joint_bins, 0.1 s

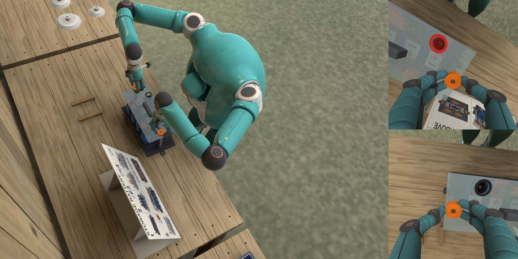R joints 81 63 -58 124 -85 96 159, 363 -165 155, 0 0 -100, -16 99 0, 21, tips 0 -21 145, 12 17 146, -12 18 146. L joints 89 56 -66 121 -85 93 -160, 364 112 155, 0 0 -100, -43 90 0, 22, tips 0 21 145, 12 -19 146, -12 -17 146. Torso joints 481. Base. Camera 764 818 1493, -34 -41 -84, -87 48 11

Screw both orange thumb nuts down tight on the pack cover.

128 127 127 127 128 128 130 12 128 128 128 128 128 128 128 128 128 128 128 128 129 128 128 127 14 128 128 128 128 128 128 128 128 128 128 128 128 128
